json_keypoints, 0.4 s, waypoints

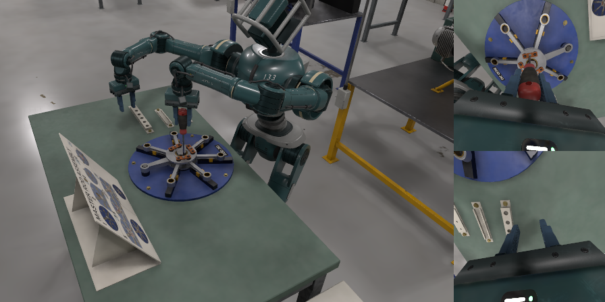R 414 -430 142, 0 0 -100, 99 -15 0, 42. L 428 -85 228, 0 -1 -100, 55 -84 0, 33. Base. Camera 1212 734 955, -63 -49 -60, -64 77 4
{"right": {"points": [413.5, -430.3, 262.1, 383.0, -425.2, 142.1, 444.2, -434.4, 142.1]}, "left": {"points": [428.7, -84.0, 347.6, 443.0, -107.2, 227.7, 413.7, -62.5, 227.5]}, "base": [0.0, 0.0, 0.000]}

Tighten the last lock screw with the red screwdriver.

{"right": {"points": [413.4, -430.2, 261.9, 382.9, -425.2, 141.9, 444.2, -434.3, 142.0]}, "left": {"points": [426.9, -84.7, 348.1, 437.4, -86.1, 228.1, 417.4, -84.7, 228.0]}, "base": [-0.1, 0.2, 0.000]}
